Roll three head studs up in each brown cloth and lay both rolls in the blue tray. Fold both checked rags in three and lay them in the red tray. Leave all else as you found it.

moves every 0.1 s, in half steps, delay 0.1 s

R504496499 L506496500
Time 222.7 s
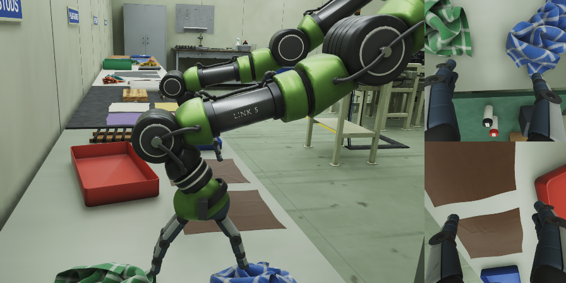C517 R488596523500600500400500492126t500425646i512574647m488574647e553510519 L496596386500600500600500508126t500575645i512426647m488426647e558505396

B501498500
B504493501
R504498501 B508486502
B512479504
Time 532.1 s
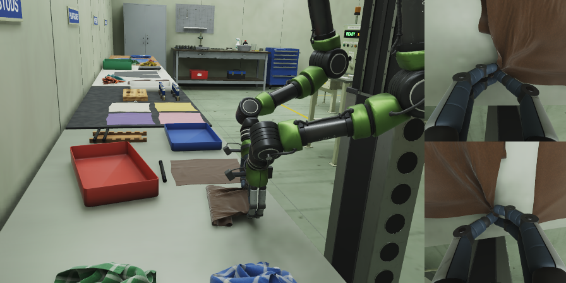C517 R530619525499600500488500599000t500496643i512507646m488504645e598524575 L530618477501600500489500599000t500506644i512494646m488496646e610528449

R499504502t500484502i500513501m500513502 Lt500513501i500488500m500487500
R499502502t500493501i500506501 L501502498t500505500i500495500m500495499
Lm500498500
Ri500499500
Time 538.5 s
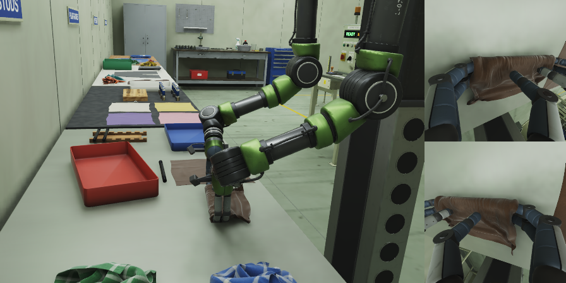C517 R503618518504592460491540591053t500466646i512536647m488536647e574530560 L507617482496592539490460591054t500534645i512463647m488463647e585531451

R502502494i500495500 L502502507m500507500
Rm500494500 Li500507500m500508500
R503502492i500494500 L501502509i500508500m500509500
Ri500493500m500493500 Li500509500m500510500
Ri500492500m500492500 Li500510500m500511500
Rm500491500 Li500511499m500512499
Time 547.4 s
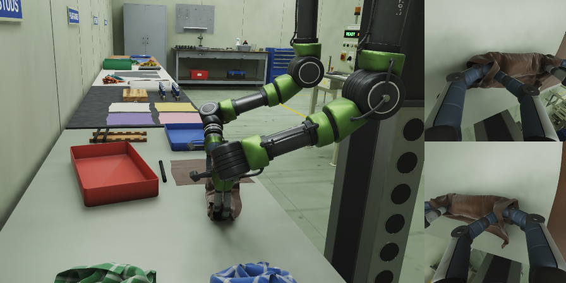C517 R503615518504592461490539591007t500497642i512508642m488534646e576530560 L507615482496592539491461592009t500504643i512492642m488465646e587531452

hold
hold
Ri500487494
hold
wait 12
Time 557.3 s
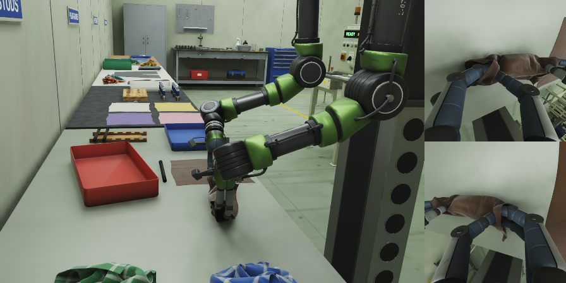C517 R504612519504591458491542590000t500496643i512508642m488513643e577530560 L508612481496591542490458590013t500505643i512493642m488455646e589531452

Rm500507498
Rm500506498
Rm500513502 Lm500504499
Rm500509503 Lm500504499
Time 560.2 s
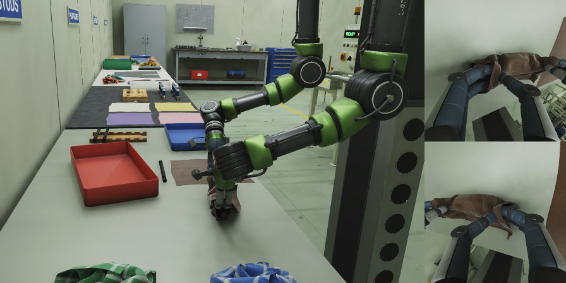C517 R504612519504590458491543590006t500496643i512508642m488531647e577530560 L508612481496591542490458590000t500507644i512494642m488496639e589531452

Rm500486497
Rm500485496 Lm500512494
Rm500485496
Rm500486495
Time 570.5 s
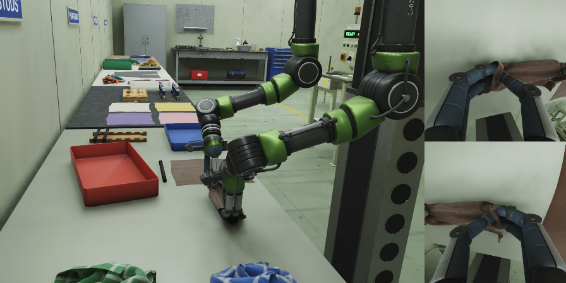C517 R503615517506597476479525595000t500493644i512505642m488503640e573531561 L512615472494597525480475595000t500509645i512497641m488498639e597531453

R498500506506500502500 L503500492494500498500
R498500506506500502500 L501498492494500498500
R497500508506500502500 L501498492494500498500
R503498499500500500500 L502498501500500500500
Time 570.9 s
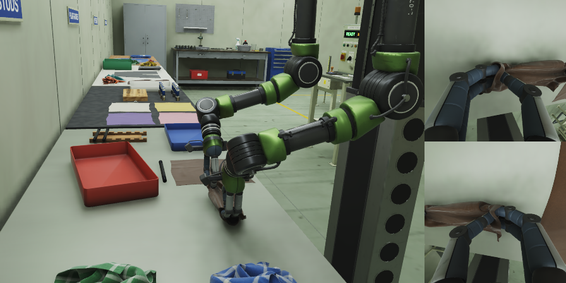C517 R502615517505598478479522595000t500492644i512504642m488502640e574531561 L512615471495597522479478595000t500510645i512498640m488500638e597531453

hold
L503498503
hold
hold
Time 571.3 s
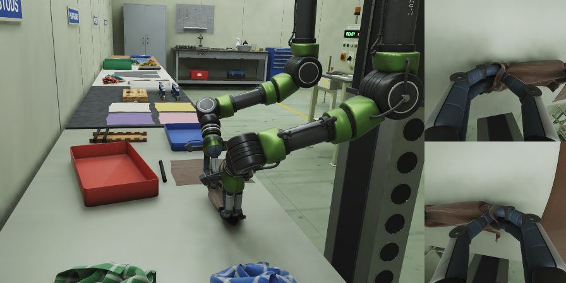C517 R502615517505598478479522595000t500492644i512503641m488502639e574530561 L512615471495597522479477595000t500510645i512498640m488500638e597531453

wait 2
R502498501502500501500 L502500501497500501500m500491505
Lm500486507
Lm500486507
Lm500485505
Lm500487503
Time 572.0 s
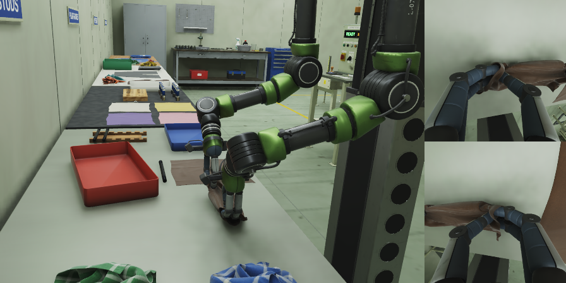C517 R502615517505598479479521595000t500492644i512503641m488502639e574530561 L512615471495598521479478595000t500509645i512498640m488487644e598531453

Lm500488502
Lm500488501
Lm500489501
Lm500489500
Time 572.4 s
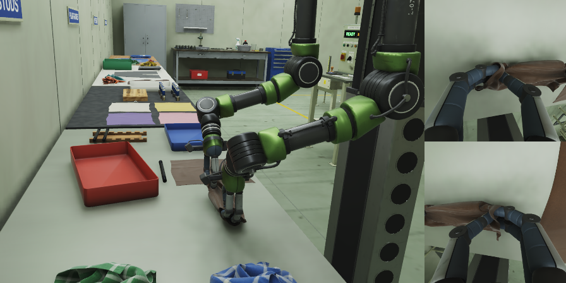C517 R502615517505598479479521595000t500492644i512503641m488502639e574530561 L512615471495598521479478595006t500509645i512498640m488474647e598530453

Lm500491500
hold
hold
R502500501
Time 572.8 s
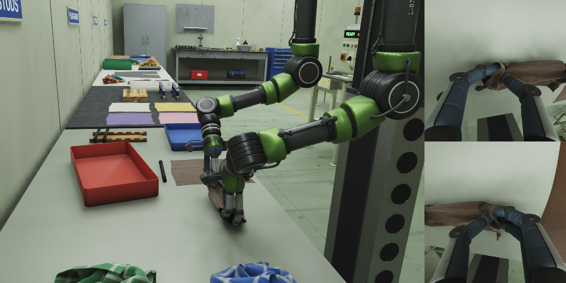C517 R502615517505598479479521595000t500492644i512503641m488502639e574530561 L512615471495598521479478595011t500509645i512498640m488463647e598530453

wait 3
Rm500504504
Rm500514506
Rm500514506
Rm500513504
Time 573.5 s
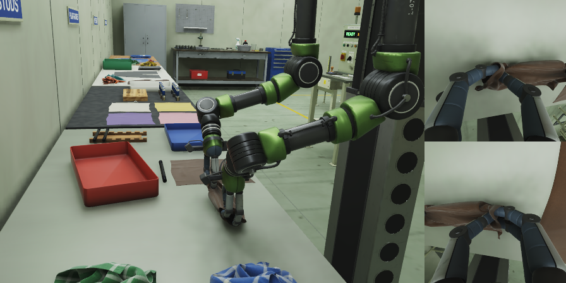C517 R502615517505598479479521595000t500492644i512503641m488507643e574530561 L512615471495598521479478595012t500509645i512498640m488462647e598530453

Rm500513503
Rm500512502
Rm500511501
Rm500511501
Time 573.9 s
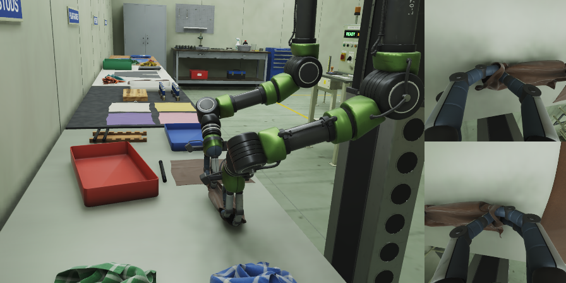C517 R502615517505598479479521595002t500493644i512503641m488521647e574530561 L512615471495598521479478595012t500509645i512498640m488462647e598531453

Rm500511500
Rm500510500
hold
hold
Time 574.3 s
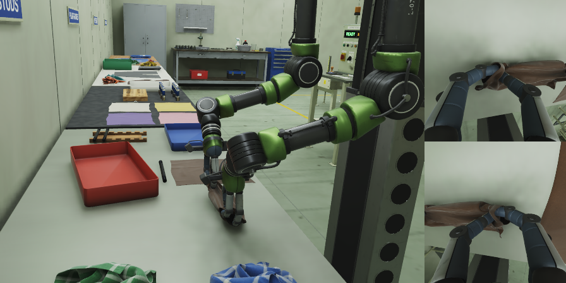C517 R502615517505598479479521595009t500493644i512503641m488534647e574530561 L512615471495598521479478595012t500509645i512498640m488462647e598530453

hold
hold
R504494501502500501500 L504494499498500499500
R506490502504500501500 L506490502494500498500
R512484502508500503500 L509484503492498497500
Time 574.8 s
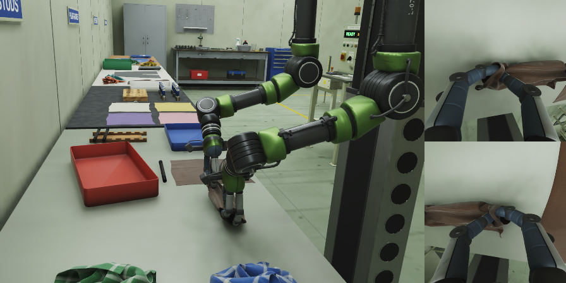C517 R502615517505598480479521596010t500493644i512503641m488537647e574530562 L513615471495598520479479596012t500509645i512498640m488462647e598530453

R514482502509500503500 L513480504491498497500
R518482502511500504500 L516482503489498496500
R518486502512500502500 L518486504489500496500
R520492504510500501500 L520492504491500497500
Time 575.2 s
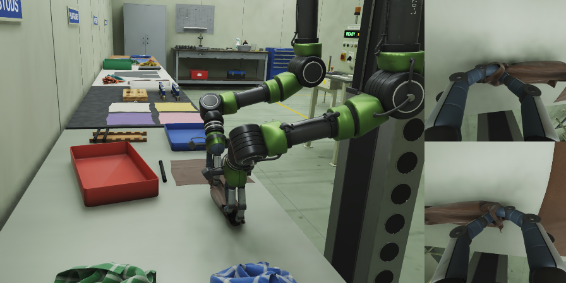C517 R504613518503599484479516596010t500493644i512503641m488537647e577530562 L514613471497599516478484596012t500509645i512498640m488462647e600530453

R520496504508500501500 L522496505492500497500
R522498505508500503500 L522500505492500499500
R524500504508500503500 L523500506492500499500
R528504505508500503500 L525502506492500499500
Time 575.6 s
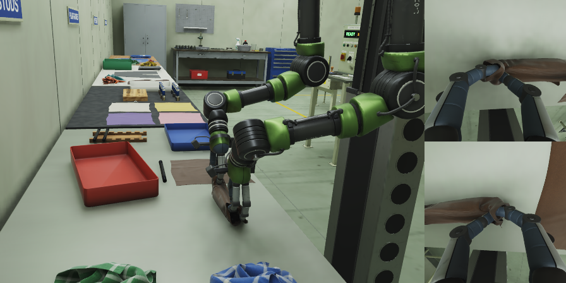C517 R508612518503599489479511597010t500492644i512503641m488537647e581530564 L517612472498599511478489597012t500509645i512498640m488462647e604530453

R525506506508500503500 L528504505492500497500
R523506506 L524506504
R520506504504500501500 L520506502496500499500
R513504504
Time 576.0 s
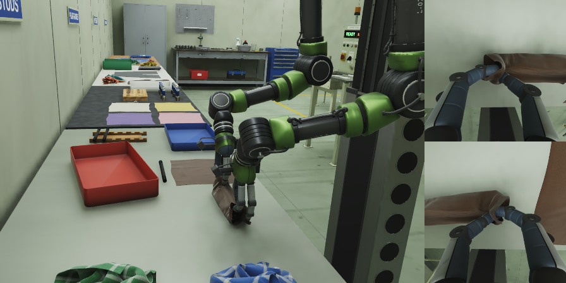C517 R511613519502600492478508597010t500492644i512503641m488537647e583529566 L521613473499600508478492597012t500509645i512498640m488462647e607529452

R508502503502500501500
hold
hold
hold
hold
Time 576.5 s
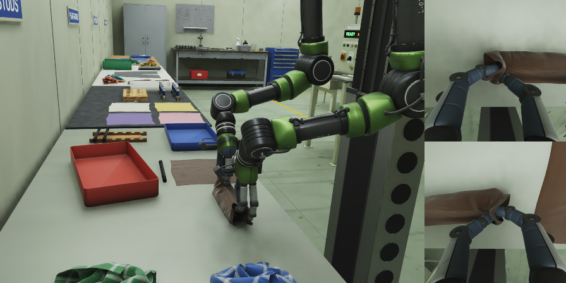C517 R512614519501600493478507597010t500492644i512503641m488537647e584529566 L522613473499600507478493597012t500509645i512498640m488462647e607529452

L503500499
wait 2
R497498501 L498500499
R492496499 L492498497
R484496497 L484496497498502499500
R475494494 L477496494
R469494492 L470496494497502501500
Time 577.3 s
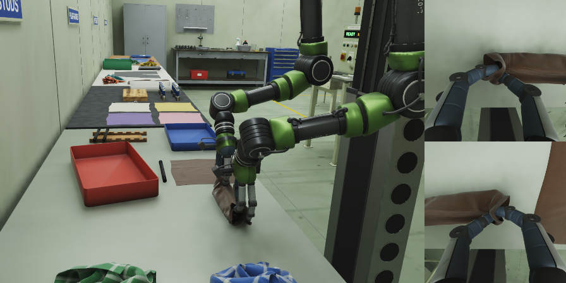C517 R511613519501600493478507597010t500492644i512503641m488537647e583529566 L520613473499600507478493597012t500509645i512498640m488462647e606529452

R466496493 L468498494
R466500493 L466500493
R466502493 L468502494
R466506493 L468506494
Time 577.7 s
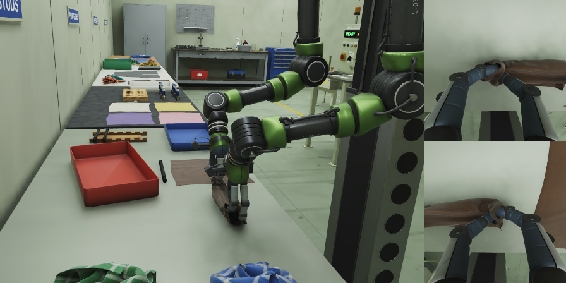C517 R505613517502600493478507597010t500493644i512503641m488537647e578530564 L515613472499600506479494598012t500509645i512498640m488462647e601530452

R466508493 L469508492
R470510494 L473510493
R477510494 L477510494
R486508498 L485508495
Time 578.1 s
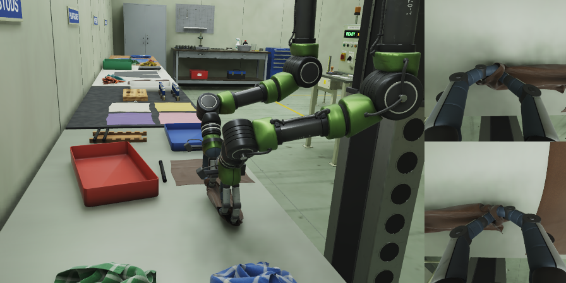C517 R500614516502600493478507597010t500493644i512503641m488537647e573530562 L511614471499600506479494598012t500509645i512497640m488462647e597531452

hold
hold
hold
Rt500503498i500501500m500493500 Lt500496497i500498501m500508500
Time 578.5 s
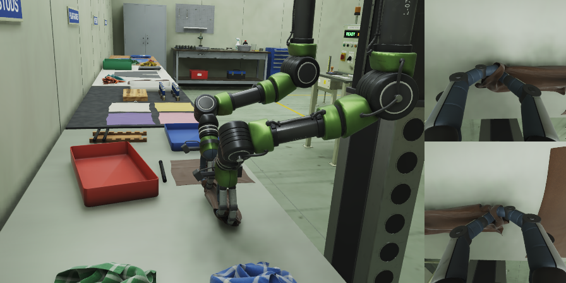C517 R499615516502600493478507597010t500493644i512503641m488537647e571531562 L509615471499600506479494598012t500509645i512497640m488462647e594531452

R500500500t500477501i500523506m500489500 L501502498t500522500i500471507m500512499
R499500502t500473501i500531506 L499502497t500525500i500467507
R499500504t500478501i500525504 L499500496t500521501i500475505
R500500506t500495500i500508500 L501498496t500505500i500495500m500502500
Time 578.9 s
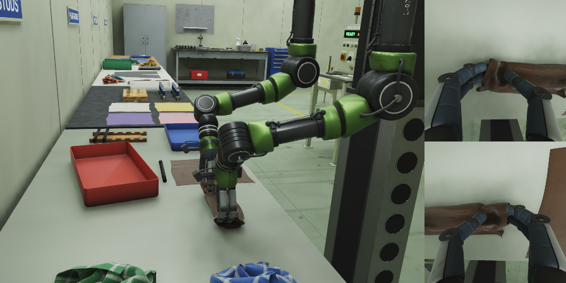C517 R499615516501600493478507597041t500469645i512529647m488527647e571531562 L509616470499600506479494598042t500530645i512469647m488473646e594531452

R500500506t500503500i500498499 L502498494502498501500t500497500i500504499
R499498508 L503498492
R499498508i500497500 L503498491i500503500
R499498510t500501500 L504498489i500502500
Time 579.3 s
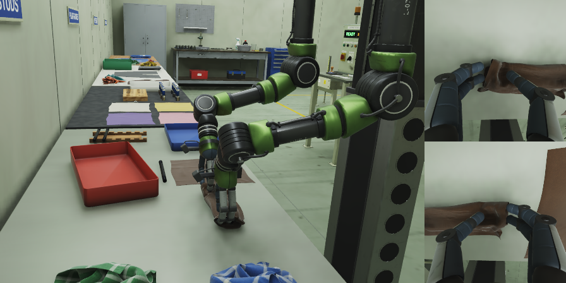C517 R498615517501600493478507597038t500472645i512527646m488527647e571531561 L509615469498600507478493597038t500528645i512472646m488474646e594531452

R498498512 L504498487
R497496516 L503496484
R498494518 L504496482
R498492518502502501500 L506494483
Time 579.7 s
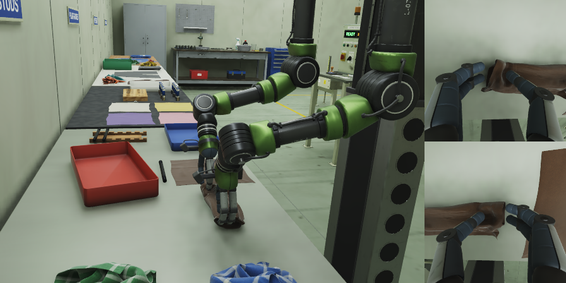C517 R498615519501600493478507597037t500473645i512526646m488527647e571531561 L509615467498600507478493597037t500528645i512474647m488474646e595531452

R503486518 L509490486498500499500
R510472516504500499500 L514474490
R516456516504500499500 L519458494496500499500
R525452514506500502500 L528450497494500498500
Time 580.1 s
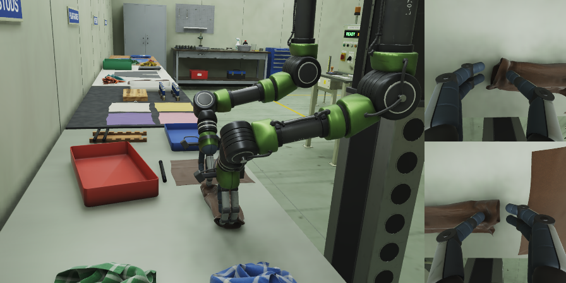C517 R498613522501600494479506598037t500473645i512526646m488527647e573531561 L510613465499600506478493597037t500528645i512474647m488474646e596531453

R534456511506500502500 L537454502494500498500
R546470507508500503500 L547468509492500499500
R556484504 L553482518492500499500
R556494502506500500500 L552492521
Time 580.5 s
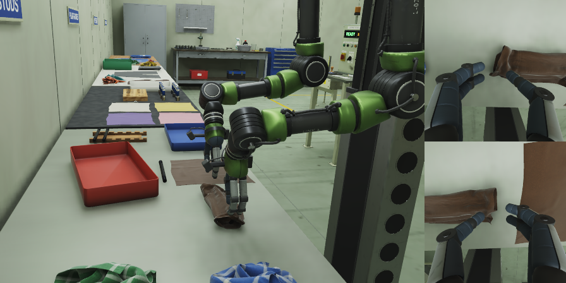C517 R504606524500600498479502598037t500473645i512526646m488527647e581529564 L517606466499600502478498598037t500528645i512474647m488474646e605530453

R549498499 L546496521494500498500
R534498499504500501500 L531498514
hold
R509500499
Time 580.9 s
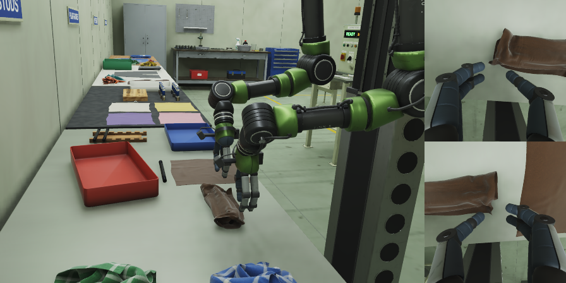C517 R510606523500600500479500598037t500473645i512526646m488527647e586528566 L522606468500600500478500598037t500528645i512474647m488474646e610529452

hold
L501500503
hold
hold
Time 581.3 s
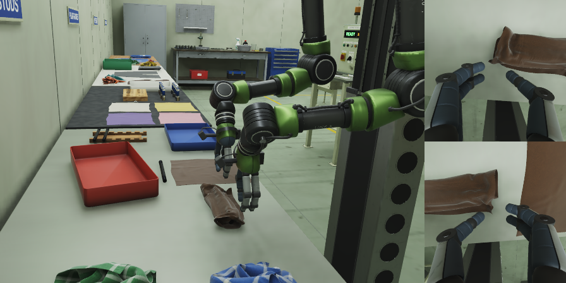C517 R511606523500600501479499598037t500473645i512526646m488527647e586528567 L523606469500600500478500598037t500528645i512474647m488474646e610529452

R504496499502492501500t500504500i500496500m500495499 L497498491504500501500
R506494496506484502500t500511500i500488500m500487499 L489496477508500503500
R508490490511474504500t500511500 L478494457513500504500
R509488484515466505500t500502500i500498500m500498500 L472492444520500504500
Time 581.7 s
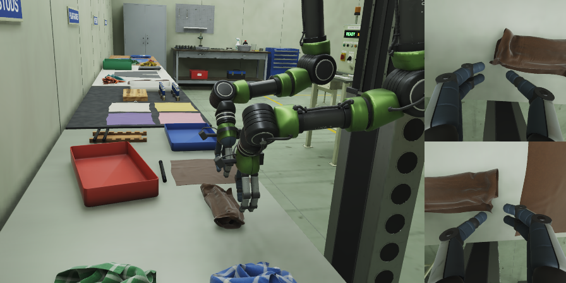C517 R511606523499600502474498597023t500479645i512520647m488519647e586528567 L522606467499600502478498598037t500528645i512474647m488474646e610529453

R509486484517460506500t500509497i500493498m500493498 L467492434522502505500
R509486484517458506500t500502500i500498500m500499500 L464492431523502506500
R508488484518458508500t500510497i500492498m500492498 L464492431523502506500
R506490483518460510500t500499502i500499501m500500501 L464492431523500506500
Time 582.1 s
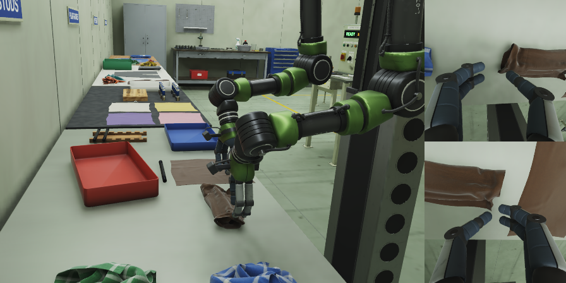C517 R512604521495599510455488589011t500486644i512514646m488514646e583529568 L516605457497599514479486597037t500528645i512474647m488474646e603530456

R504490482517462512500t500504499i500496499m500497499 L469492441520500504500
R501490484517462512500t500497502i500502501m500502501 L476492452516500503500
R501490484517464512500 L487494470
R501492485516464514500
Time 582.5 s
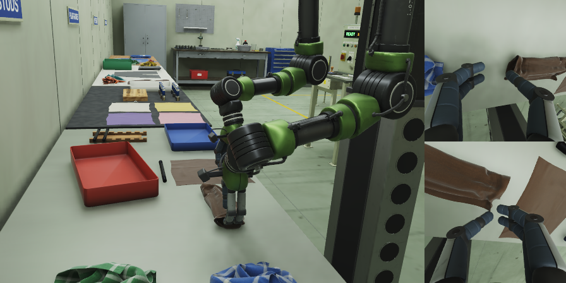C517 R512602518484597519437476574008t500487645i512512646m488513646e579529570 L511604448494597525480474594037t500528645i512474647m488474646e593531454

R501494485516466516500
R499494485513466517500
R499494485513466517500
R497496484513466519500
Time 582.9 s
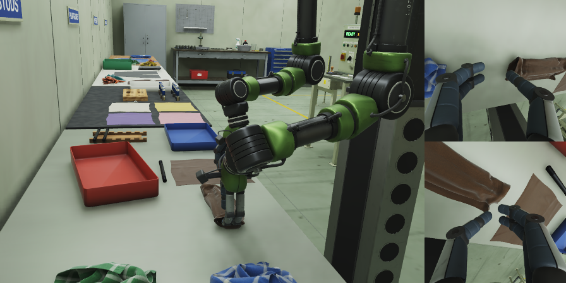C517 R512601516474594522429466561010t500486646i512513646m488513646e578529570 L511603447494596526480474594037t500528645i512474647m488474646e592531453

R496498482514466521500
R495502477513464523500
R494504475511464525500
R493506470510462527500
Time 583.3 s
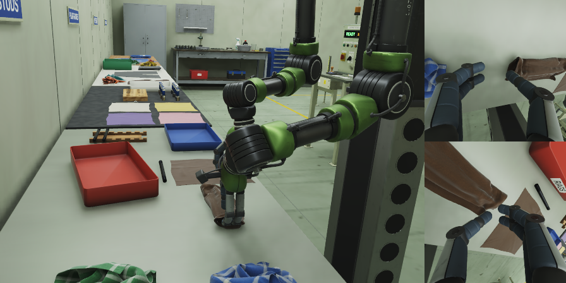C517 R510601513459588523423453544010t500486646i512513646m488513646e576529572 L511603447494597526480474594037t500528645i512474647m488474646e592531453

R492508468510460528500
R493508464509458530500
R494508462507458530500
R494510460505458529500
